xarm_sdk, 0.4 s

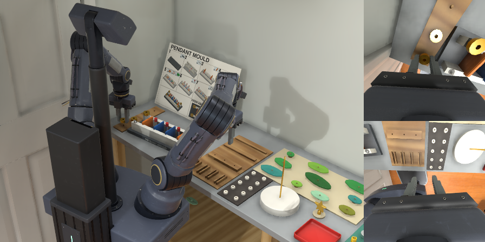R 313 -259 214, 0 0 -100, -9 -100 0, 40. L 445 321 36, 0 0 -100, 18 -98 0, 27. Camera -1077 -991 1236, 71 47 -52, 55 -84 0
right.set_servo_cartesian([313.2, -258.8, 213.5, -179.8, 0.1, -5.2])
right.set_gripper_position(311)
left.set_servo_cartesian([445.3, 320.9, 35.8, -179.9, 0.0, 10.3])
left.set_gripper_position(210)

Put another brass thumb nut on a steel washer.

right.set_servo_cartesian([312.9, -258.8, 213.6, -179.8, 0.0, -5.2])
left.set_servo_cartesian([441.6, 279.1, 82.6, -179.9, 0.0, 8.4])
left.set_gripper_position(141)
